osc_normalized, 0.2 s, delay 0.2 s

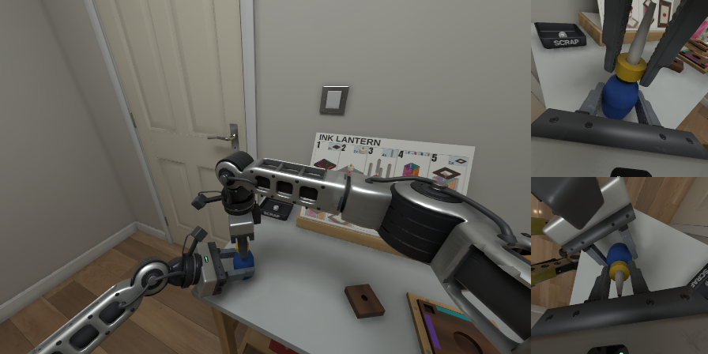R 427 123 104, 0 0 -100, 93 37 0, 31. L 429 121 45, 55 -74 -38, -80 -60 0, 53. Base. Camera 130 15 456, 88 15 -46, 17 -99 0

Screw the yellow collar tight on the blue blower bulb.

[0.000, 0.000, 0.000, 0.008, 0.001, -0.001, 0.21, 0.000, 0.000, 0.000, 0.000, 0.000, 0.000, 0.23, 0.000, 0.000, 0.000]
